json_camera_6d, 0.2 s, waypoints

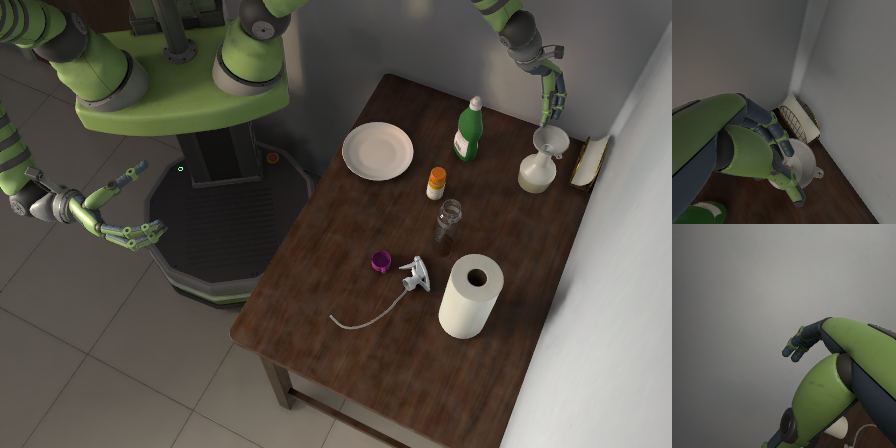R -336 -51 1165, 93 -36 0, 32 82 -47, 118, tips 15 -28 141, 23 110 144, 6 110 144. L 502 -253 1524, 15 90 41, -67 40 -63, 38, tips 15 -15 146, 23 -68 144, 6 -68 143. Camera 1487, -3 -49 -87
{"right": {"position": [-0.336, -0.051, 1.165], "rotation": [-0.168, -0.443, -0.881, 0.321, 0.820, -0.474], "gripper": 0.118, "thumb": [0.015, -0.028, 0.141], "index": [0.023, 0.110, 0.144], "middle": [0.006, 0.110, 0.144]}, "left": {"position": [0.502, -0.253, 1.524], "rotation": [0.730, 0.181, -0.659, -0.667, 0.400, -0.629], "gripper": 0.038, "thumb": [0.015, -0.015, 0.146], "index": [0.023, -0.068, 0.144], "middle": [0.006, -0.068, 0.143]}}

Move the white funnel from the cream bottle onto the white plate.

{"right": {"position": [-0.337, -0.052, 1.165], "rotation": [-0.170, -0.443, -0.880, 0.321, 0.819, -0.475], "gripper": 0.118, "thumb": [0.015, -0.028, 0.141], "index": [0.023, 0.110, 0.144], "middle": [0.006, 0.110, 0.144]}, "left": {"position": [0.545, -0.275, 1.580], "rotation": [0.860, 0.211, -0.465, -0.498, 0.548, -0.673], "gripper": 0.039, "thumb": [0.015, -0.013, 0.146], "index": [0.023, -0.068, 0.143], "middle": [0.006, -0.068, 0.143]}}
